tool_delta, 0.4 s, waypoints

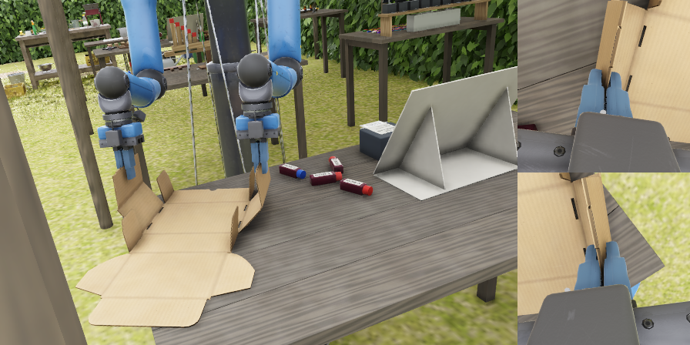R -369 407 1039, 0 99 -17, -99 2 14, 7. L -38 406 992, -4 99 -16, -99 -1 14, 6. Base. Camera 536, -4 39 92, 99 11 0

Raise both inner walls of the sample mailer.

R498522517509501502523 L498480517489501498523 B500500500
